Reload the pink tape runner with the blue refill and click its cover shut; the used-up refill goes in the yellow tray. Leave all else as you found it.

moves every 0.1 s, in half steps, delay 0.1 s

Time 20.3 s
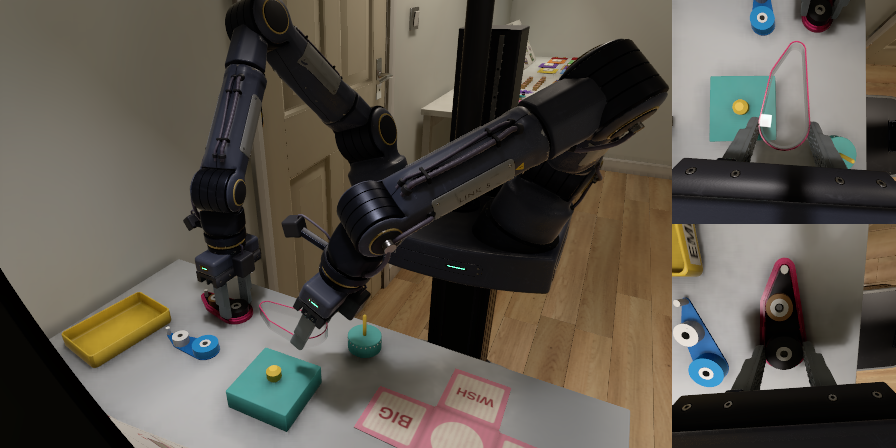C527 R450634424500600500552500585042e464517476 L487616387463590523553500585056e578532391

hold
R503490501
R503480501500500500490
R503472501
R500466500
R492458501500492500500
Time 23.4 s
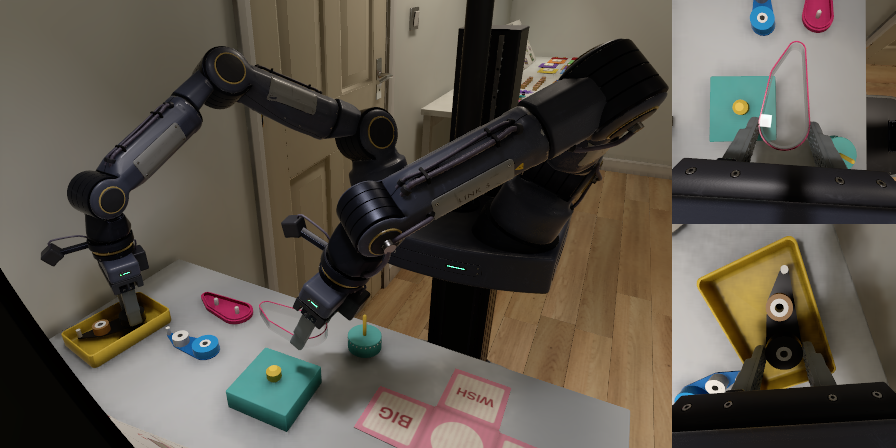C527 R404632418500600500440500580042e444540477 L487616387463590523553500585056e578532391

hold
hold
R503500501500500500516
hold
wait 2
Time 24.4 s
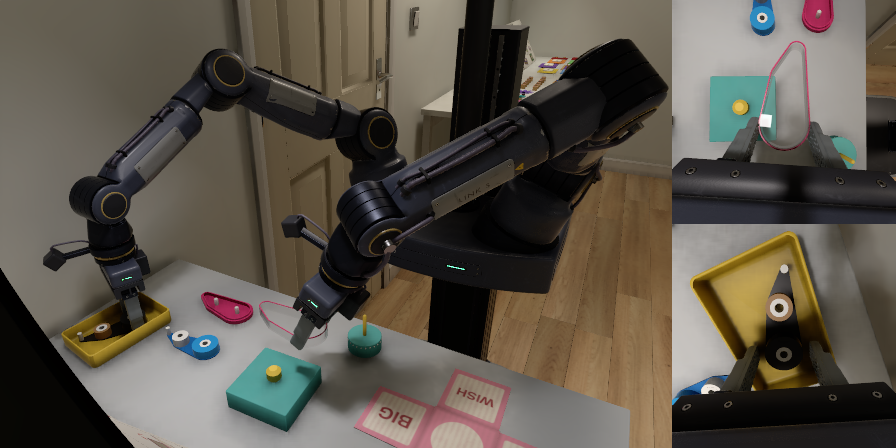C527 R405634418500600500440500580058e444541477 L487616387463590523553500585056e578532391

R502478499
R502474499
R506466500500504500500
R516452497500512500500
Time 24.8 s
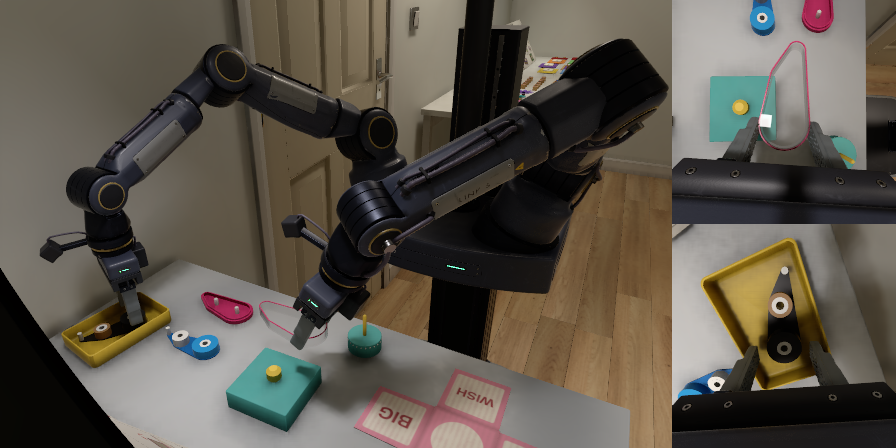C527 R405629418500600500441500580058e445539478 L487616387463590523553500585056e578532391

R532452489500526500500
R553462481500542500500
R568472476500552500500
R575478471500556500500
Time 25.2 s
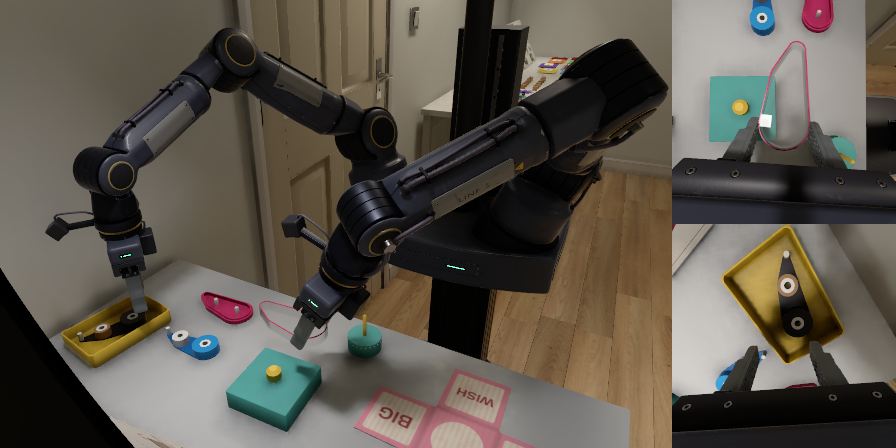C527 R413620414500600500462500592058e449533477 L487616387463590523553500585056e578532391

R577486471500556500500
R575496473500556500500
R575508471500556500500
R573520472500556500500
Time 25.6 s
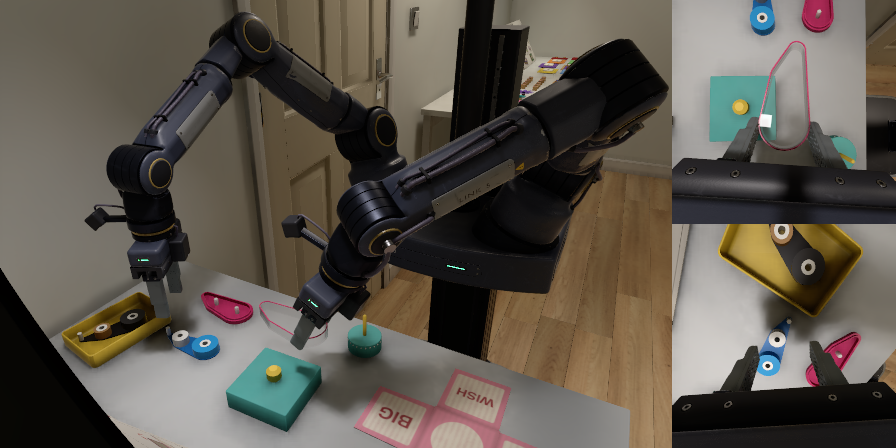C527 R429619408500600500504500600058e457526474 L487616387463590523553500585056e578532391

R560528478500550500500
R548530484500542500500
R529522491500526500500
R512510498499512498500
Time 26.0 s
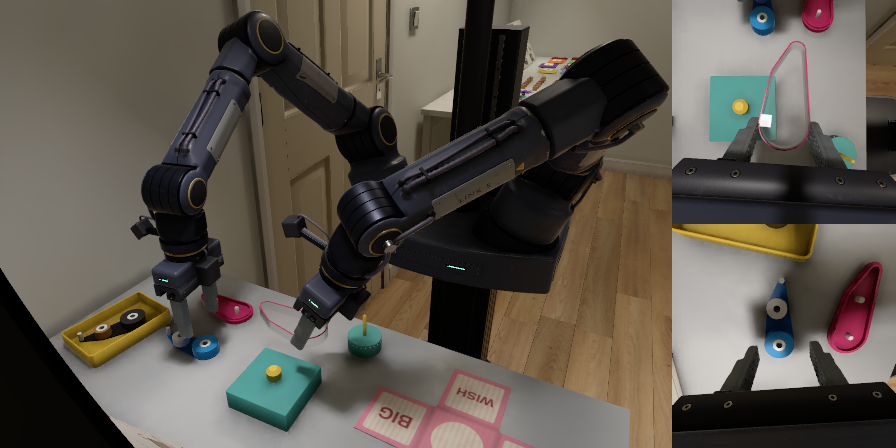C527 R441625403499600500538500593058e462525467 L487616387463590523553500585056e578532391

R503500501
R501498502500500500500
hold
R501508496500498500500
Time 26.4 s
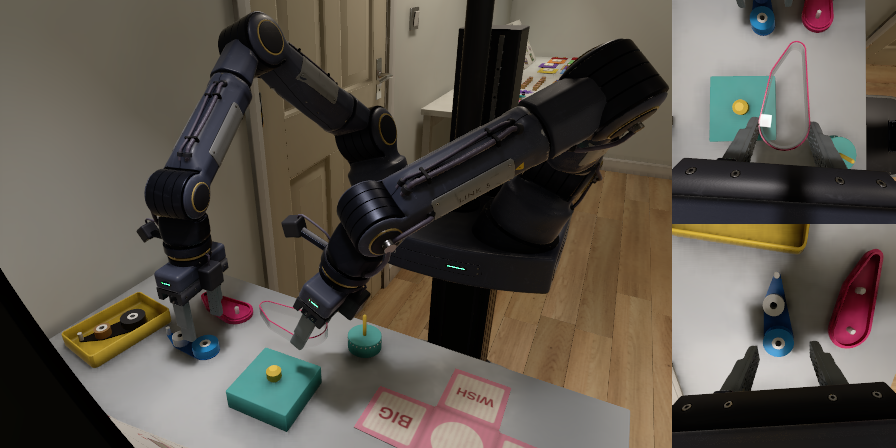C527 R442626402500600500541500591058e463525466 L487616387463590523553500585056e578532391

R502528487500496500500
R502540487
R503536495
R501524502
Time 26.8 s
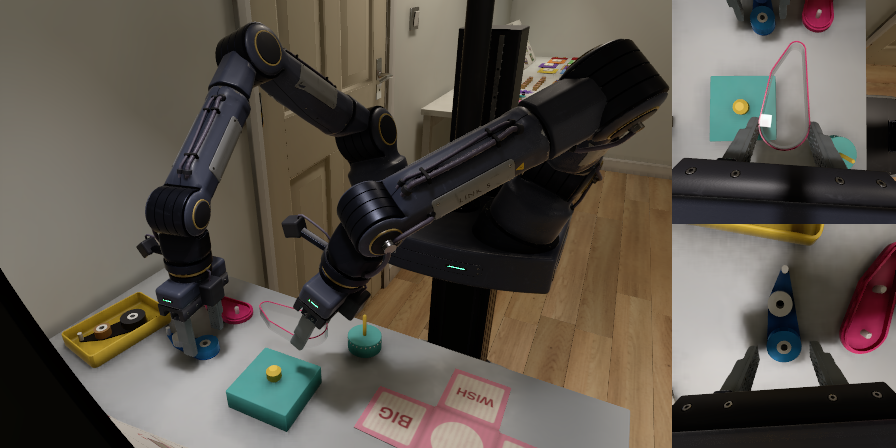C527 R442632400500600500539500592058e462529463 L487616387463590523553500585056e578532391

R501510502
hold
hold
hold
R503498501501500502477
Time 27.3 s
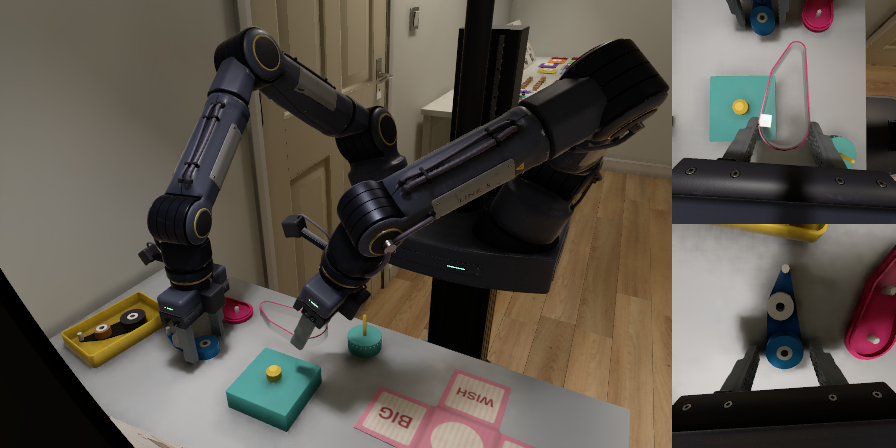C527 R441635400500600500539500592058e461531462 L487616387463590523553500585056e578532391

hold
R503498501500500500500
R501498502
hold
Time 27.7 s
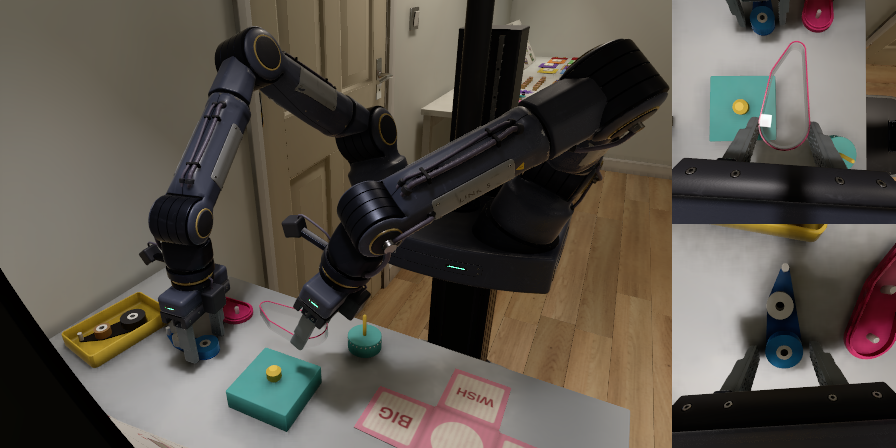C527 R442635400500600501539500592051e461531461 L487616387463590523553500585056e578532391

hold
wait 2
R503494501
R503488501500500500490
R503480501
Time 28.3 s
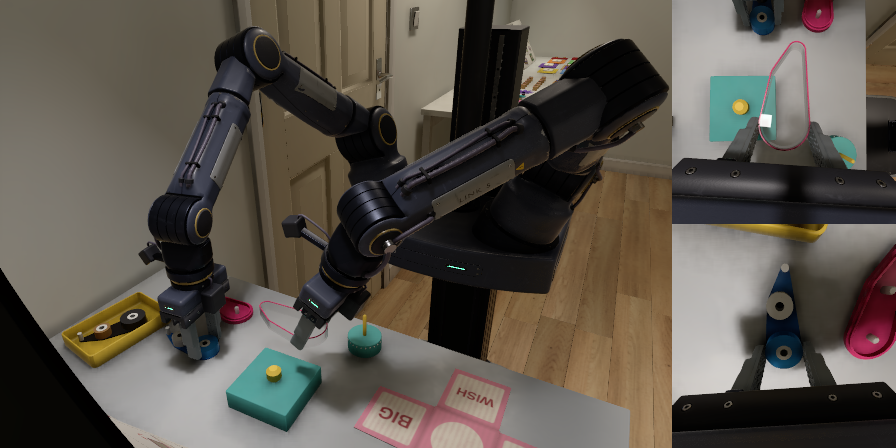C527 R442634400500600500539500592042e461530462 L487616387463590523553500585056e578532391

R501474502
R501466504
R502458506500502500500
R506460525500508500500
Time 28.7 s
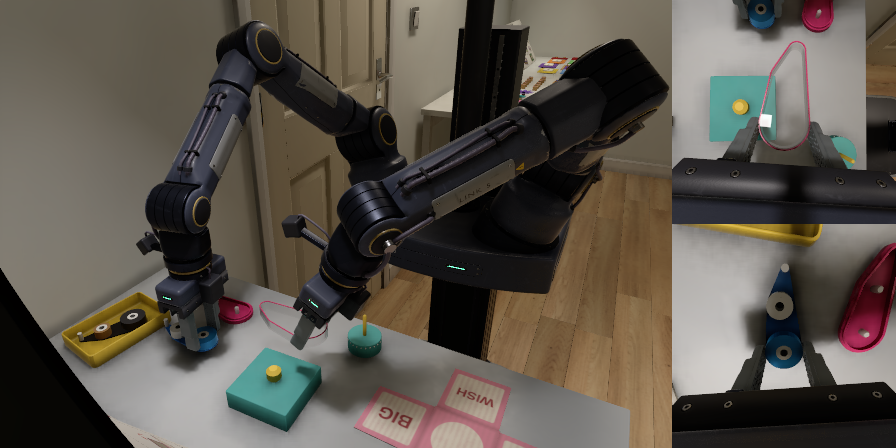C527 R442629400500600500539500592042e462528464 L487616387463590523553500585056e578532391

R511472553500516500500
R514494563500520500500
R511518551499516498500
R506526532499510498500
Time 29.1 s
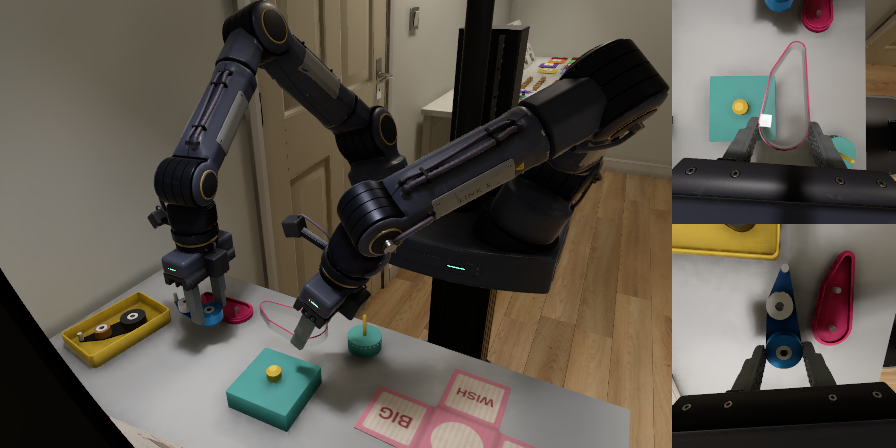C527 R443624409500600500548500588042e464520471 L487616387463590523553500585056e578532391

R502514514
R503500503
hold
hold
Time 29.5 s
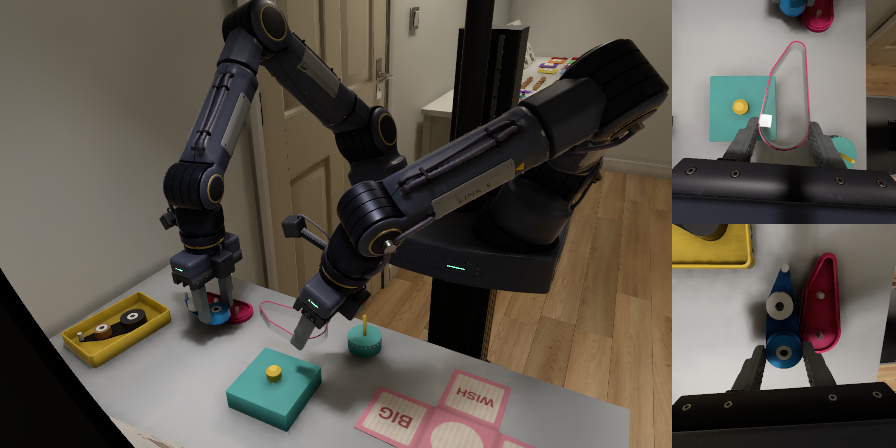C527 R444627413500600500552500585042e464520472 L487616387463590523553500585056e578532391

R509498516
R516498530
R522498541501500502500
R524500542
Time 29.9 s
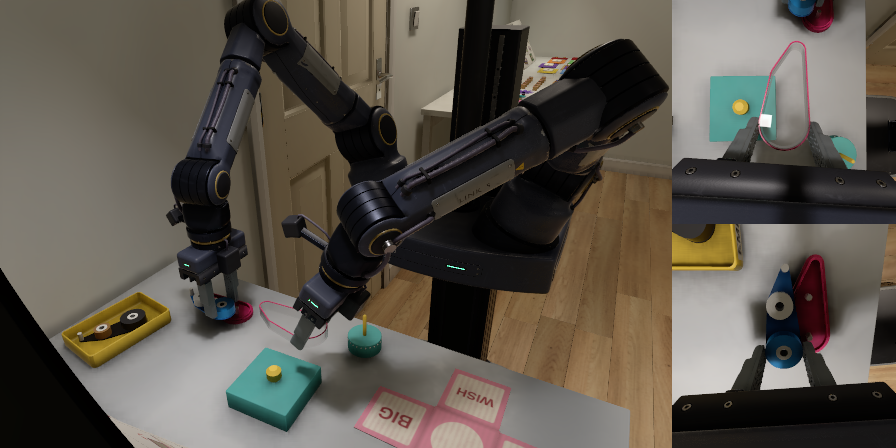C527 R447627418500600500552500585042e464518475 L487616387463590523553500585056e578532391

R519508534
R514516523
R508516512502500499500
R504514505
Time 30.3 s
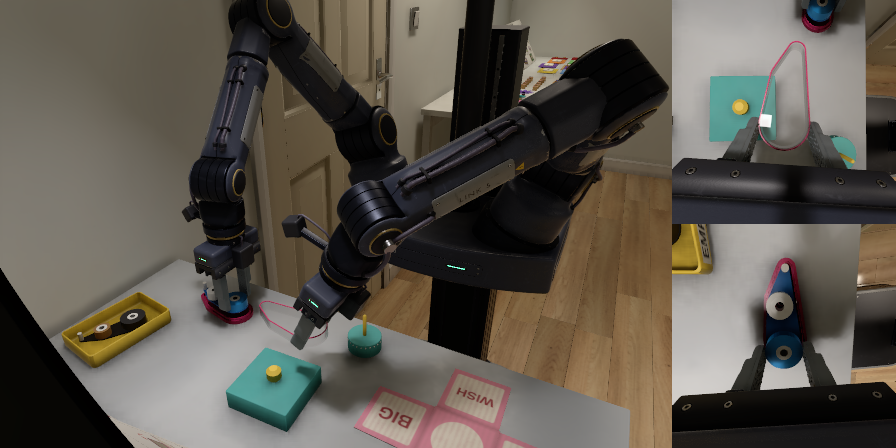C527 R450630424500600500552500585042e466515478 L487616387463590523553500585056e578532391

R501514502
R501514502
R501510502
R501508502
